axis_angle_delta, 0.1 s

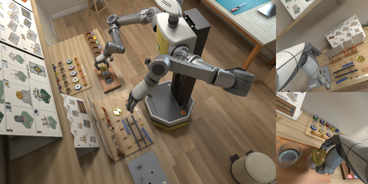R 577 -150 935, 1 -1 -100, 97 -23 1, 59, tips 12 12 134, 26 88 136, 6 86 135, -11 47 60. L 423 441 1287, 0 0 -100, -96 -26 0, 104, tips 9 10 133, 25 -112 135, 6 -113 135, -11 -113 131. Base. Camera 495 854 2061, -9 -51 -85, -95 30 -8

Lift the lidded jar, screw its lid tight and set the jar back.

right position: 0.0 0.0 0.2; rotation: -0.35 0.94 0.02 0.2; gripper: 4.5; thumb: 0.2 2.8 -0.4; index: -0.1 -1.4 -0.2; middle: 0.0 -1.2 -0.3; ring: 0.0 0.0 0.0
left position: 0.4 -0.5 0.3; rotation: -0.97 -0.23 0.00 1.0
